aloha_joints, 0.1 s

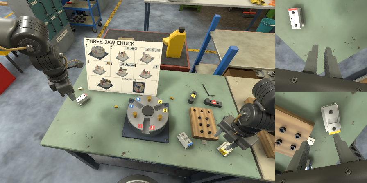R joints 98 60 -126 140 -67 -19 44, 312 -360 81, 0 1 -100, -85 -52 0, 50. L joints 108 40 -117 114 -70 7 -76, 480 285 171, 0 -1 -100, -85 -52 0, 14. Torso joints 841. Base. Camera 126 0 650, 62 0 -78, -1 -100 0
[1.889, 0.695, -2.041, 1.998, -1.228, 0.114, -1.329, 0.12, 1.714, 1.045, -2.206, 2.446, -1.164, -0.332, 0.762, 0.45, 0.841, 0.000, 0.000, 0.000]

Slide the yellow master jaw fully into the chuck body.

[1.888, 0.695, -2.042, 1.995, -1.227, 0.115, -1.332, 0.12, 1.685, 1.163, -2.185, 2.422, -1.185, -0.341, 0.615, 0.45, 0.841, 0.000, 0.000, 0.000]
